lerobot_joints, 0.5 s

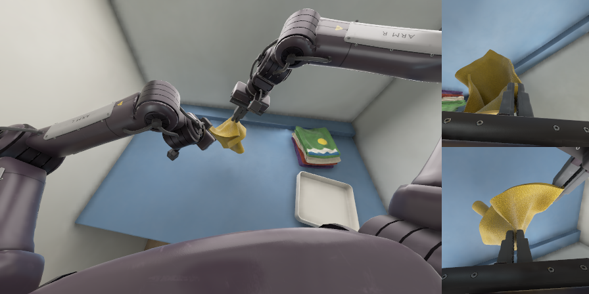R joints 122 48 -112 109 -62 20 -5, 513 -128 327, 19 34 -92, 30 87 38, 4. L joints 81 27 -75 119 -84 -42 113, 496 -17 294, 64 -27 -72, 71 56 42, 3. Torso joints 788. Base. Camera 130 -12 690, 59 -9 -81, -16 -99 0
{"right_j1.pos": 121.9, "right_j2.pos": 48.2, "right_j3.pos": -111.6, "right_j4.pos": 108.7, "right_j5.pos": -61.7, "right_j6.pos": 20.3, "right_j7.pos": -4.8, "right_grip.pos": 4, "left_j1.pos": 81.2, "left_j2.pos": 26.6, "left_j3.pos": -75.0, "left_j4.pos": 118.7, "left_j5.pos": -83.7, "left_j6.pos": -41.7, "left_j7.pos": 113.4, "left_grip.pos": 3, "t1.pos": 788.4, "forward.pos": 0.0, "left.pos": 0.0, "turn_left.pos": 0.0}

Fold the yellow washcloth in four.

{"right_j1.pos": 122.5, "right_j2.pos": 52.6, "right_j3.pos": -110.5, "right_j4.pos": 111.8, "right_j5.pos": -59.5, "right_j6.pos": 20.8, "right_j7.pos": 0.1, "right_grip.pos": 4, "left_j1.pos": 104.8, "left_j2.pos": 24.5, "left_j3.pos": -84.6, "left_j4.pos": 113.9, "left_j5.pos": -84.3, "left_j6.pos": -15.8, "left_j7.pos": 105.4, "left_grip.pos": 4, "t1.pos": 787.5, "forward.pos": 0.0, "left.pos": 0.0, "turn_left.pos": 0.0}
